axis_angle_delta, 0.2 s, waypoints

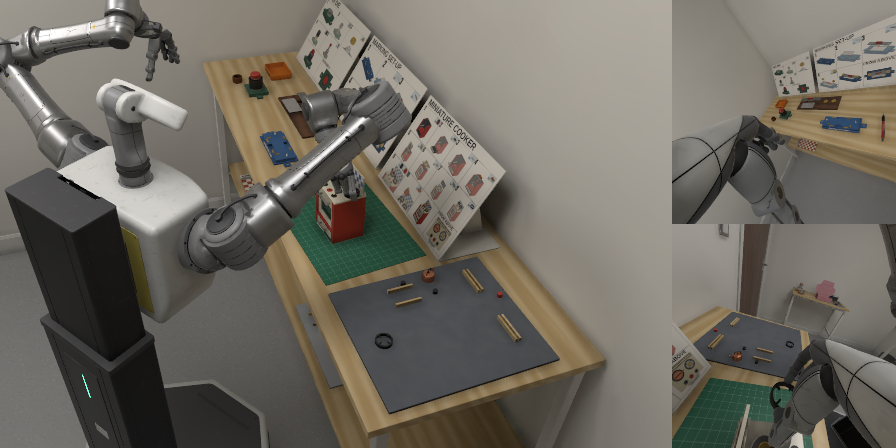R 540 -205 180, 20 -23 -95, -72 -69 1, 23, tips 15 24 122, 17 77 123, 7 48 69, -11 46 62. L 465 381 378, 0 0 -100, -95 -32 0, 104, tips 9 10 133, 25 -112 135, 6 -113 135, -11 -113 131. Base. Camera -575 -926 1148, 64 44 -63, 59 -81 3

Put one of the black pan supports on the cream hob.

right position: 2.5 2.8 -0.8; rotation: 0.16 -0.09 -0.98 3.0; gripper: 0.8; thumb: 0.0 0.5 -0.1; index: 0.1 -0.5 -0.1; middle: 0.0 0.0 0.0; ring: 0.0 0.0 0.0
left position: -0.1 0.0 0.0; rotation: -0.97 0.10 -0.20 0.1
base: 0.0 0.0 0.1
